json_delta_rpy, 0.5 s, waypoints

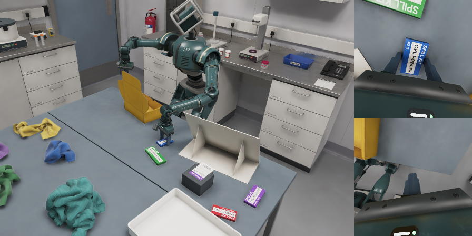R 399 -291 160, -1 -1 -100, 59 -81 0, 0. L 541 373 16, 1 0 -100, -9 -100 0, 60. Base. Camera 1399 1440 1028, -56 -64 -53, -76 64 4

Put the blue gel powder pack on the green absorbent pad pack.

{"left": {"position": {"x": 0.1, "y": -0.1, "z": 0.0}, "grip": 0.46}, "base": {"forward": 0.1, "left": -0.1, "turn_left": 0.0}}
